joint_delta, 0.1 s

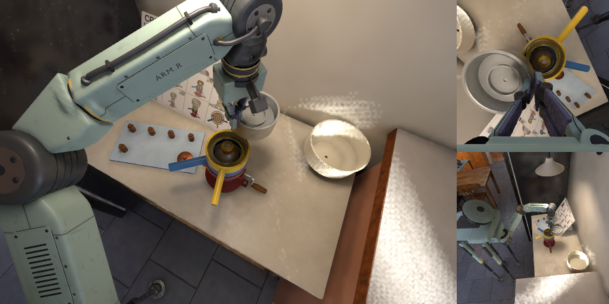R joints -60 119 75 80 -117 -107 -90, 726 118 289, 1 1 -100, -88 48 -1, 5. Torso joints 569. Base. Camera 473 -26 690, 38 23 -90, 58 -81 4

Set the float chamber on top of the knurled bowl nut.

R405497446605465501470495
